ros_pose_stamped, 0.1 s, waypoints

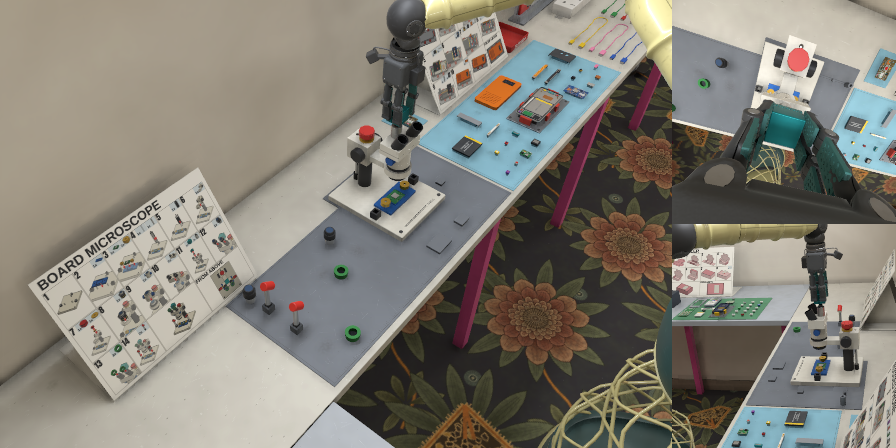R 773 -423 301, 1 -1 -100, -47 -88 0, 37. Camera 677 793 1204, 13 -67 -73, -98 -20 0
pose: {position: {x: 0.7726, y: -0.4225, z: 0.3011}, orientation: {x: 0.971, y: -0.241, z: 0.006, w: 0.003}}
gripper: {position: 0.0375}

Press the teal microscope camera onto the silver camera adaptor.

pose: {position: {x: 0.7720, y: -0.4229, z: 0.2979}, orientation: {x: 0.971, y: -0.241, z: 0.007, w: 0.004}}
gripper: {position: 0.0277}
